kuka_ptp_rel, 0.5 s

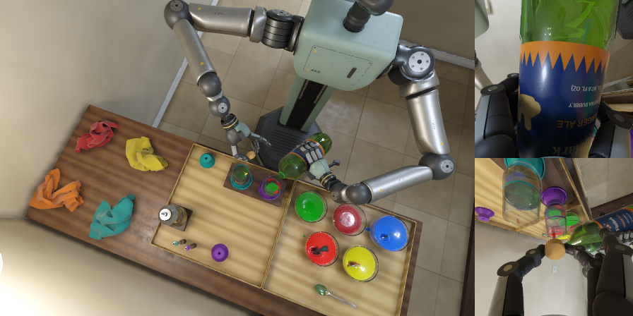R joints 122 79 -123 131 -37 9 -4, 492 -186 265, 37 64 -67, -86 51 1, 23, tips 0 -19 144, 23 78 145, 0 21 146, -23 78 145. L joints 70 39 -82 97 -65 47 12, 387 12 183, -59 -70 -40, 40 18 -90, 78, tips 0 56 143, 23 -42 147, 0 -41 147, -23 -39 147. Torso joints 811. Base. Camera 769 -135 1232, -25 -10 -96, -33 94 -1

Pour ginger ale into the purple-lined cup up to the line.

R: GRIP(7.8)
L: PTP_REL {A1 0.80, A2 -1.34, A3 0.03, A4 -1.48, A5 -2.66, A6 2.10, A7 3.70}
L: GRIP(63.8)
